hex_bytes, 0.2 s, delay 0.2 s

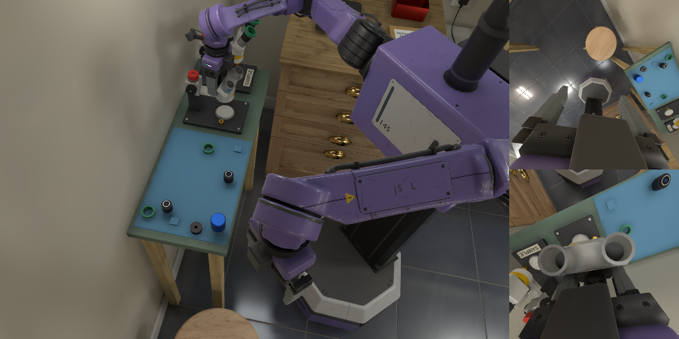R -59 828 853, 0 100 -1, -38 -1 -93, 56. L 69 607 216, 0 100 0, -53 0 85, 94. Camera 1012, 5 83 55, 100 -6 0

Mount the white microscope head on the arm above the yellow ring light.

7F179F82980D81077F83C800800800800800800000
